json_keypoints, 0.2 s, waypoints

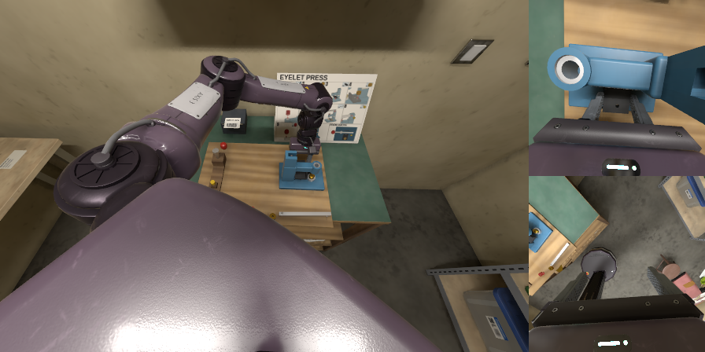R 415 -298 423, 0 0 -100, 0 -100 0, 110. L 528 198 68, -16 -13 -98, -61 79 0, 47. Base. Head 40 59. Camera 108 43 686, 39 33 -86, 64 -77 0
{"right": {"points": [415.6, -298.6, 543.4, 415.4, -233.5, 423.4, 415.4, -363.5, 423.3]}, "left": {"points": [548.0, 213.6, 185.1, 507.6, 224.9, 67.8, 548.8, 171.6, 67.8]}, "base": [0.0, 0.0, 0.000], "head": [0.698, 1.037]}

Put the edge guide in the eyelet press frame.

{"right": {"points": [415.7, -298.2, 543.3, 415.6, -233.1, 423.4, 415.6, -363.1, 423.3]}, "left": {"points": [548.8, 213.1, 180.2, 511.6, 220.6, 63.0, 544.8, 175.6, 62.9]}}
